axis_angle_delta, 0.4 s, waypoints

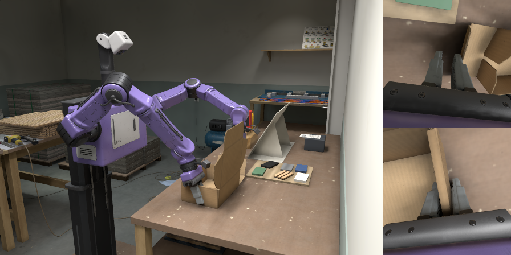R 531 -89 24, 38 -2 -92, -5 -100 0, 21. L 561 281 82, 4 -25 -97, -6 -97 25, 19. Base. Camera 972 -1110 574, -41 88 -23, 91 42 -1

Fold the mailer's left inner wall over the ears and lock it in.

right position: 0.3 -0.1 -0.7; rotation: -0.25 -0.97 0.02 1.8
left position: -0.3 -5.0 2.1; rotation: -0.89 -0.42 0.20 19.2; gripper: 7.0
base: -0.1 0.0 0.0
